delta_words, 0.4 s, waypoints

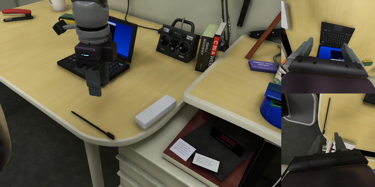R -94 338 457, 0 100 -1, 24 1 97, 41. L -146 248 690, 0 100 0, -79 0 61, 94. Camera 482, 1 62 78, 100 -2 0

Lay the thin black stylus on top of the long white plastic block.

R left 43 down 95 away 5 cw 23 L right 0
